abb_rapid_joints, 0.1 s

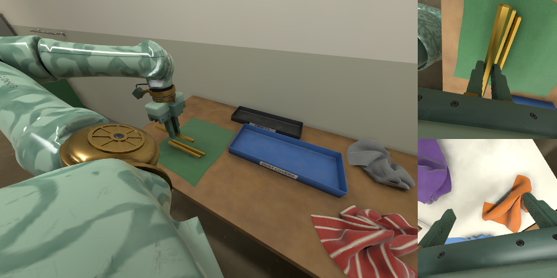R joints 123 94 -69 141 -121 149 173, 302 -360 182, 0 1 -100, 0 100 1, 110. L joints 82 133 -61 140 142 -97 -18, 250 446 116, 4 -7 -100, 84 54 -1, 14. Torso joints 175. Base. Head 62 42. Camera 183 74 413, 35 66 -67, 88 -47 0
T_ROB_R: MoveAbsJ [122.8,93.6,-68.9,140.9,-120.5,148.5,173.0], vmax, fine, tool0;
T_ROB_R: g_MoveTo 110.0;
T_ROB_L: MoveAbsJ [81.8,132.6,-60.6,140.2,141.7,-96.8,-17.8], vmax, fine, tool0;
T_ROB_L: g_MoveTo 13.5;
Set_torso [175.0];
Set_base [0.0,0.0,0.0];
Set_head [62.0,42.1];

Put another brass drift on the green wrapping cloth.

T_ROB_L: MoveAbsJ [81.9,132.5,-61.0,140.2,141.3,-96.6,-17.9], vmax, fine, tool0;
T_ROB_L: g_MoveTo 8.9;
Set_base [-0.1,0.0,0.0];
Set_head [62.0,42.0];
